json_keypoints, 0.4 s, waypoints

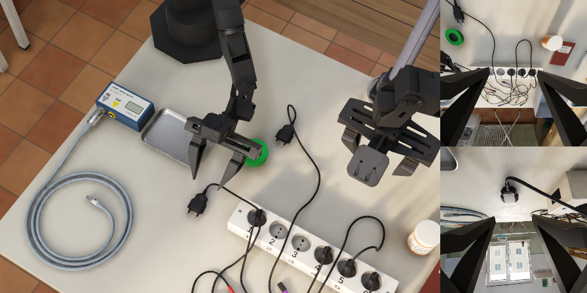R 393 -200 67, 77 11 -63, -14 99 1, 51. L 281 58 258, 4 3 -100, -3 100 3, 66. Camera 772 89 1128, -38 -26 -89, -56 83 0
{"right": {"points": [300.1, -213.6, 142.2, 397.4, -235.1, 66.6, 387.7, -164.8, 67.3]}, "left": {"points": [275.6, 54.4, 378.1, 279.5, 100.6, 259.3, 282.3, 14.6, 257.1]}}

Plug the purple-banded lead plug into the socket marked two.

{"right": {"points": [301.0, -211.9, 130.3, 400.1, -231.6, 56.3, 388.6, -161.3, 56.5]}, "left": {"points": [275.6, 54.3, 378.1, 279.6, 100.5, 259.4, 282.3, 14.5, 257.2]}}
